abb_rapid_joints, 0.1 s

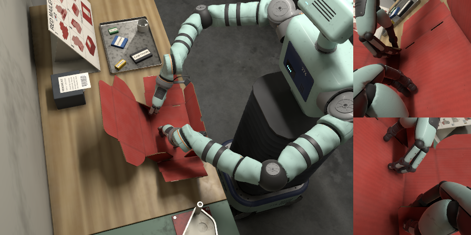R joints 68 44 -55 91 77 -67 19, 595 -94 38, 18 -13 -98, 59 81 0, 0, tips 10 38 102, 17 47 105, 4 49 102. L joints 81 41 -75 77 110 -51 -10, 573 36 14, 1 -1 -100, -35 94 -1, 52, tips 14 -6 104, 18 -70 105, 4 -71 105. Torso joints 213. Base. Camera 798 652 1216, -20 -50 -85, -96 28 6
T_ROB_R: MoveAbsJ [68.0,44.5,-55.0,90.6,77.0,-66.9,18.8], vmax, fine, tool0;
T_ROB_R: g_MoveTo 0.0;
T_ROB_R: Set_thumb [9.9,38.0,101.6];
T_ROB_R: Set_index [17.4,47.4,104.8];
T_ROB_R: Set_middle [4.1,48.5,101.6];
T_ROB_L: MoveAbsJ [81.0,41.1,-75.4,77.4,110.2,-51.4,-9.8], vmax, fine, tool0;
T_ROB_L: g_MoveTo 51.9;
T_ROB_L: Set_thumb [14.5,-5.9,104.4];
T_ROB_L: Set_index [18.1,-69.6,105.0];
T_ROB_L: Set_middle [3.6,-71.0,105.0];
Set_torso [212.9];
Set_base [0.0,0.0,0.0];

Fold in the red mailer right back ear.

T_ROB_R: MoveAbsJ [68.2,42.6,-55.8,89.6,72.6,-68.4,26.6], vmax, fine, tool0;
T_ROB_R: Set_thumb [15.1,56.2,93.1];
T_ROB_R: Set_index [16.8,34.8,99.4];
T_ROB_R: Set_middle [4.2,38.1,96.3];
T_ROB_L: MoveAbsJ [79.7,40.3,-75.5,75.9,110.0,-50.7,-11.4], vmax, fine, tool0;
T_ROB_L: g_MoveTo 37.1;
T_ROB_L: Set_thumb [13.5,-15.9,104.2];
T_ROB_L: Set_index [18.3,-69.2,104.9];
T_ROB_L: Set_middle [2.7,-68.8,106.1];
Set_torso [211.7];
Set_base [-0.1,0.1,0.0];
